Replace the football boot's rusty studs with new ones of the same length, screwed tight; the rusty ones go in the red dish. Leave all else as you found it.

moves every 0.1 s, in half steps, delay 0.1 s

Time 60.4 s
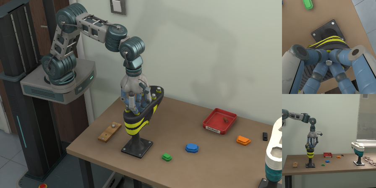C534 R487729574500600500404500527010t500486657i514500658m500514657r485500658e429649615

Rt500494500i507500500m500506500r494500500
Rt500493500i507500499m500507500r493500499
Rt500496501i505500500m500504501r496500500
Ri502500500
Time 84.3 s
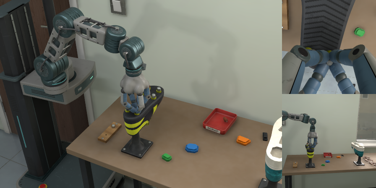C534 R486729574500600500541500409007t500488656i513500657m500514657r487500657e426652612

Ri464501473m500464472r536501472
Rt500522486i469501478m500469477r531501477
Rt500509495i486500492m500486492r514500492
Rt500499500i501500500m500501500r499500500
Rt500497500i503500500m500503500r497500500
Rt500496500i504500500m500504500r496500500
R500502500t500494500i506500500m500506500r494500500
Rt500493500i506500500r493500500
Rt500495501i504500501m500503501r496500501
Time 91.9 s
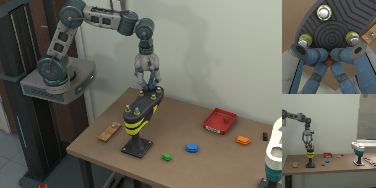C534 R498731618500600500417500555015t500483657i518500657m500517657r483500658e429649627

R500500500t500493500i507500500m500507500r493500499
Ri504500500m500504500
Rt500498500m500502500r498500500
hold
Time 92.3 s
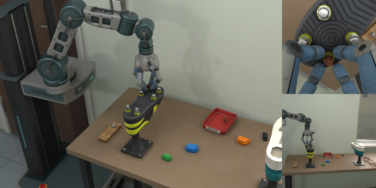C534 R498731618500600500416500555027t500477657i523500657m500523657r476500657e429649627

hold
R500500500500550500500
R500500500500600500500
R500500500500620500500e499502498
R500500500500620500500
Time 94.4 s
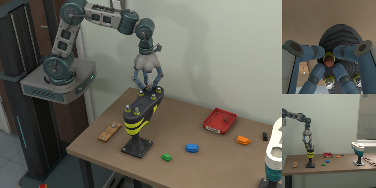C534 R498731618500600500496500400027t500477657i523500657m500523657r477500657e429647629

R501500502500622500500
R501498502499620498500t500504500i496500500m500496500r505500500
R499500498499620498500
R500500500500612500500t500504500i496500500m500496500
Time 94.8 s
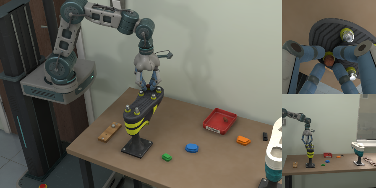C534 R498731618500600500427499432024t500478657i522500657m500521657r478500657e430646630

R500500500500570500500t500504500i496500500m500495500r505500500
R500500500500518500500t500504500i496500500r505500500
R500500500500456500500t500504500i496500500m500495500r505500500
R500500500500406500500t500501500i499500500m500499500r501500500e496506493
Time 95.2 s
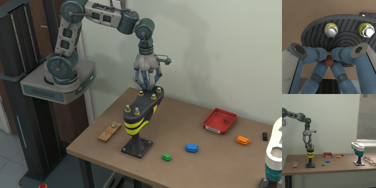C534 R498731618500600500407500463015t500483657i518500657m500517658r483500658e430645630

R500500500500382500500t500509495i486500492m500485492r515500492
R499500498500378500500t500518488i472500481m500471480r529500480
R500500500500378500500t500525483i463500472m500462471r538500471
R500500500500380500500m500464472r536500472
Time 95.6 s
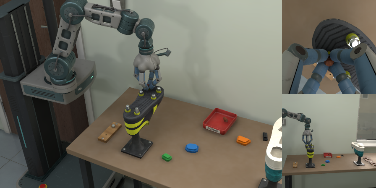C534 R498731618500600499478499402010t500485656i515500656m500514656r486500656e429646629

R500498500500380500500t500523485i465500474m500465473r535500473
R500498500500378500500
R500498500500378500500
R500498500500380500500e496508493
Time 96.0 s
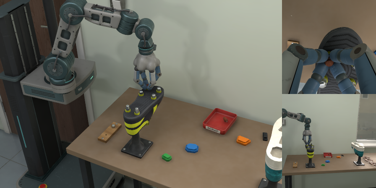C534 R498731618500600499562499422010t500486656i515500656m500514656r486500656e429647629

R500498500501380502500
R500498500501378502500
R500498500500378500500
R500498500500380500500
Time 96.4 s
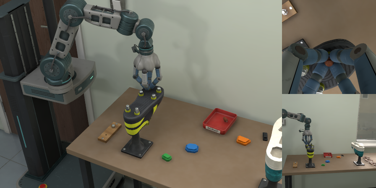C534 R498731618500600500600500500010t500485656i515500656m500514656r486500656e429648628

R500498500500380500500
R500498500500380500500
R500498500500378500500
R500498500500378500500
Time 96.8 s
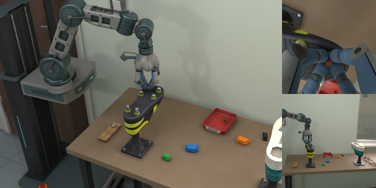C534 R498731618500600501562499578010t500486656i515500656m500514656r486500656e429648628

R500498500500380500500e500506497
R500498500498380501500
R500498500497380500500
R500498500500380500500
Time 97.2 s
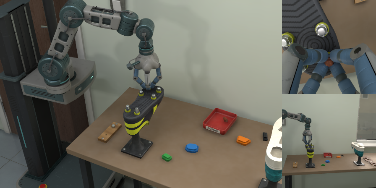C534 R498731618500600500478500598010t500486656i515500656m500514656r486500656e429649627

R499498498500378500500
R500498500500386500500t500517490i473500482m500472481r528500481
R500498500500428500500t500506497i490500495m500490495r510500495
Rt500499500i501500500m500501500r499500500
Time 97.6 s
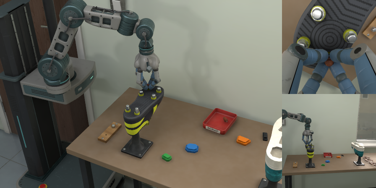C534 R498731618499600500417499556011t500485656i515500656m500515656r486500656e429649627

Rt500497500i503500500m500503500r497500500
Rt500496500i504500500m500504500r496500500
hold
hold
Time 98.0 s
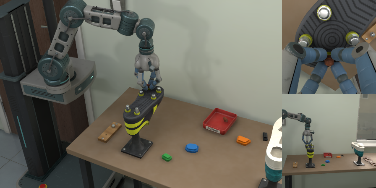C534 R498731618499600500417499555019t500481656i519500656m500519657r481500657e429649627

Rt500498500i502500500m500503500r497500500
Rt500498501i503500501r497500501
Rt500497501m500503500r497500500
hold
Rr498500500
Ri501500500
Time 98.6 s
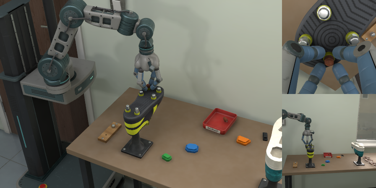C534 R498731618499600500417499555026t500478657i522500657m500522657r478500657e429649627

R500500500500508500500
R500500500500548500500e496504498
R500500500500594500500
R499500498500616500500
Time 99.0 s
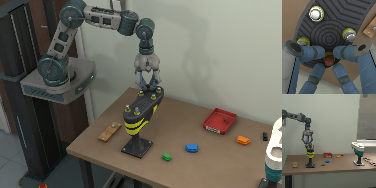C534 R498731618499600500433499574026t500477657i523500657m500522657r477500657e429649627

R500500500500620500500
R500500500500622500500
R498500501500622500500
R500500500500620500500e499502498
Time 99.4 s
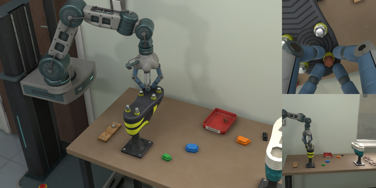C534 R498731618500600500527500596026t500477657i523500657m500522657r477500657e429648628

R500500500500620500500
R499500498500620500500
R501500502500620500500
R500500500500622500500
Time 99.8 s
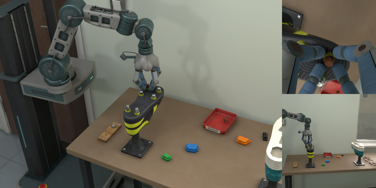C534 R498731618500600500592500540026t500477657i523500657m500522657r477500657e428648628

R500500500500622500500
R500500500500620500500
R500500500500620500500e502502499
R500500500502620499500
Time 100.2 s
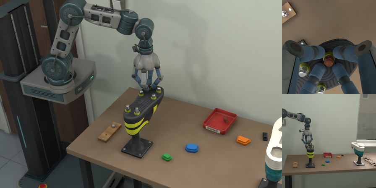C534 R498731618500600499588500453026t500477657i523500657m500522657r477500657e429647628

R499500498502620499500
R500500500500620500500
R501500502500622500500
R500500500500622500500
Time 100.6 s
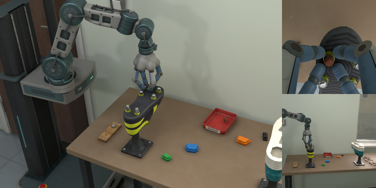C534 R498731618500600499518499402026t500477657i523500657m500522657r477500657e429647629

R500500500500620500500
R500500500500620500500
R500500500500620500500t500504500i496500500m500496500r504500500e500502500
R500500500500620500500
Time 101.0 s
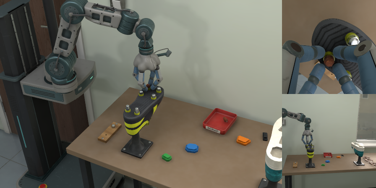C534 R498731618499600500435499424025t500478657i522500657m500522657r477500657e430646630

R499500498500612500500t500504500i496500500r504500500
R500500500500572500500t500504500i495500500m500496500r504500500
R501498502499518498500t500504500r504500500
R500498500499454498500t500504500i495500500m500496500r504500500
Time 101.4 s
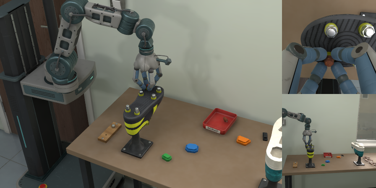C534 R498731618500600500406500467016t500483657i517500658m500518657r482500657e430646630

R500500500500406500500t500499500i501500500m500496500r505500500
R500500500501384502500t500509495i486500492m500487493r514500492
R500500500500378500500t500519489i472500482m500473483r528500482
R500500500500378500500t500526483i461500471m500464472r537500471
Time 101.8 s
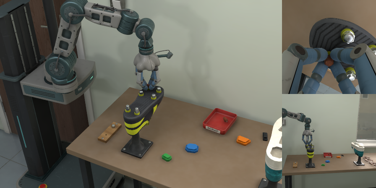C534 R498731618500600500447500415012t500484657i516500657m500515657r485500657e430646630

R500500500500380500500i463500472r535500473
R500500500500380500500e496508493
R500500500500378500500t500523485i464500473m500466474
R500500500500378500500
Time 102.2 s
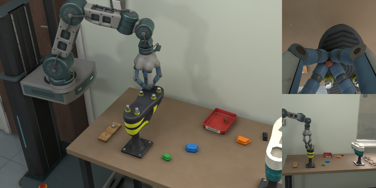C534 R498731618500600500533499406010t500486656i515500656m500514656r486500656e429647629

R500500500500380500500
R500500500500380500500
R500500500500378500500
R500500500500378500500
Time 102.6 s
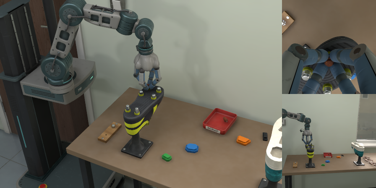C534 R498731618501600500594499467010t500486656i515500656m500514656r486500656e429647628

R500500500500380500500
R500500500498380501500
R500500500498378501500
R500500500500378500500e499506496
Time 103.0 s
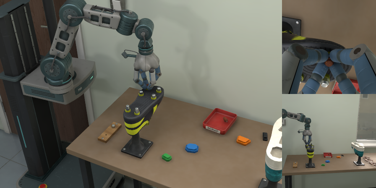C534 R498731618500600500578500562010t500486656i515500656m500514656r486500656e429648628

R500500500500380500500
R500500500500380500500
R500500500500380500500
R500500500500380500500
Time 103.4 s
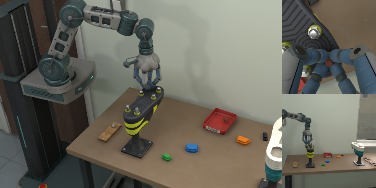C534 R498731618500600501512499599010t500486656i515500656m500514656r486500656e429649627

R500500500499378498500
R500500500499378498500e496508498
R500500500500388500500t500518489i472500481m500473481r527500481
R500500500500430500500t500506497i490500495m500490495r510500495
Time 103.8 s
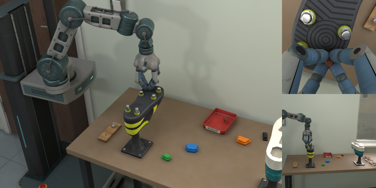C534 R498731618500600500423499564010t500486656i515500656m500514656r486500656e429650627

R500500500500474500500t500499500i501500500m500501500r499500500
Rt500497500i503500500m500503500r497500500
Rt500496500i504500500m500505500r496500500
hold
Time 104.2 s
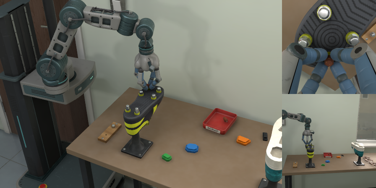C534 R498731618500600500416499555015t500483656i517500657m500517657r483500657e429650627

Ri503500500
Rt500498500i503500500m500502500r497500500
Rt500497501m500502501
Ri502500501m500502501r497500501
Rt500498501m500502501
hold
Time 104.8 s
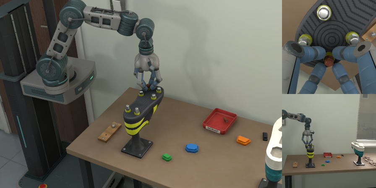C534 R498731618500600500417499555025t500478657i522500657m500522657r478500657e429650627

Ri501500500r499500500
R500500500500508500500
R500500500500550500500
R500500500500594500500
R500500500500616500500
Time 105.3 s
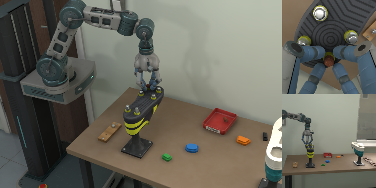C534 R498731618500600500426500567026t500478657i523500657m500522657r477500657e429650627

R500500500500620500500
R500500500500620500500
R500500500500620500500
R500498500500620500500e499502498
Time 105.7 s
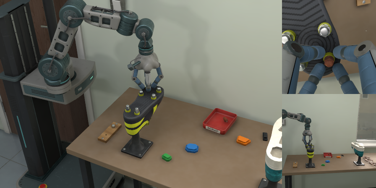C534 R498731618500600500504500600026t500478657i523500657m500522657r477500657e429648628

R498500501500620500500
R499500498500622500500
R501500502500622500500
R501500502500620500500
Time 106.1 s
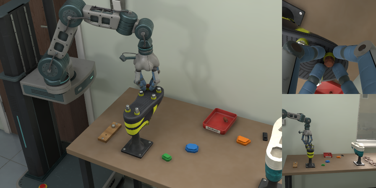C534 R498731618500600500581500559026t500478657i523500657m500522657r477500657e428648628

R499500498500620500500
R500500500502620499500
R500500500502620499500
R500500500500622500500e503502500
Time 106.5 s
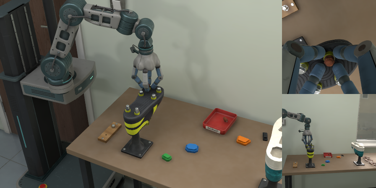C534 R498731618500600500597499474026t500478657i523500657m500522657r477500657e429647628

R500500500500622500500
R500500500500620500500
R500500500502620499500
R500500500502620499500
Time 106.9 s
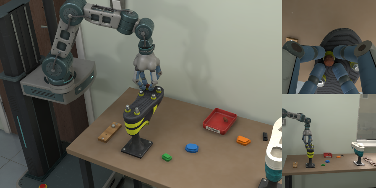C534 R498731618500600499530499404026t500478657i523500657m500522657r477500657e429647629

R500498500500620500500
R500500500500620500500e501500502
R500502500500622500500t500505500i495500500m500495500r505500500
R499500498500622500500
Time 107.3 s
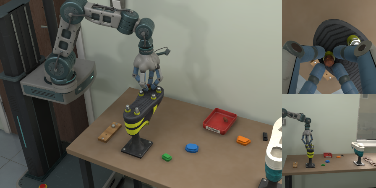C534 R498731618500600500454500411026t500478657i523500657m500522657r477500657e430646629

R500498500500612500500t500505500i495500500m500495500r505500500
R501500502500570500500t500505500i495500500m500495500r505500500
R500500500500518500500t500505500i495500500m500495500r505500500
R500500500500454500500t500500499i495500500m500499500r501500500
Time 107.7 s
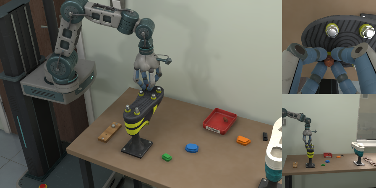C534 R498731618500600500406500467016t500483658i518500658m500517658r482500658e430646630

R500500500500406500500t500509495i486500492m500485492r514500492
R500502500500384500500t500519488i472500481m500471480r529500481
R500500500500378500500t500526483i462500470m500461470r538500471e495508491
R500500500500378500500i464500472
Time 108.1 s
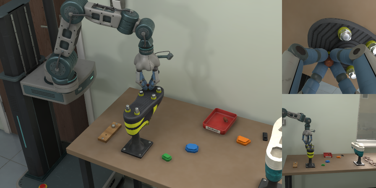C534 R498731618500600500447500416011t500485656i514500657m500515657r485500657e430646629

R499500498500380500500i465500473m500463472
R500500500500380500500t500524485r536500473
R499500498500378500500
R499500498500378500500
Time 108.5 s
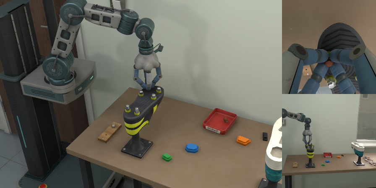C534 R498731618500600499522499402010t500486656i514500656m500515657r485500656e429647629

R500500500500380500500
R500500500500380500500
R500500500500380500500
R500500500500378500500
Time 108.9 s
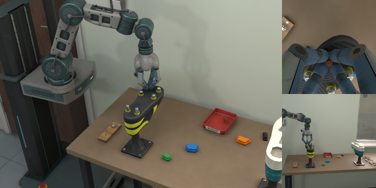C534 R498731618501600500594499467010t500486656i514500656m500515657r485500656e428647628

R500500500498378501500e500512494
R500500500498380501500
R500500500500380500500
R500500500500378500500
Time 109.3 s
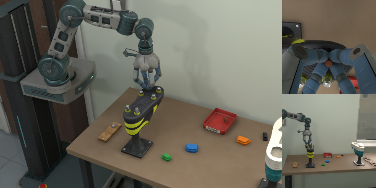C534 R498731618500600500590500543010t500486656i514500656m500515657r485500656e428649628

R500500500500378500500
R500500500500380500500
R500500500500380500500
R500500500500380500500
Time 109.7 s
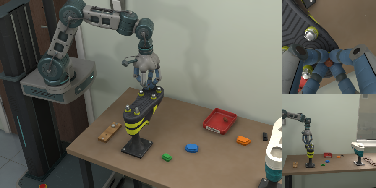C534 R498731618500600501512499599010t500486656i514500656m500515657r485500656e428649627

R500500500500378500500
R500500500499378498500
R500500500499388498500t500518490i472500481m500471480r528500481
R500500500500430500500t500506497i490500495m500489495r510500495
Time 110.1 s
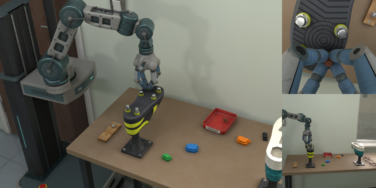C534 R498731618500600500430500571010t500486656i514500656m500515657r485500656e428649627

R500500500500474500500t500499500i501500500m500501500r499500500
Rt500497500i503500500m500503500r497500500
Rt500495500i505500500m500505500r495500500
Rt500494500i506500500m500506500r494500500
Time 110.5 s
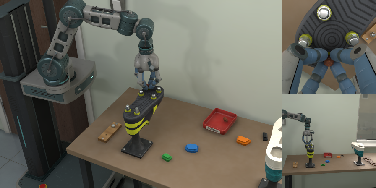C534 R498731618500600500416500555016t500483657i517500657m500517657r483500657e428649627

Rt500494501i506500500m500506500
Rt500497501m500503500
Ri502500500
hold
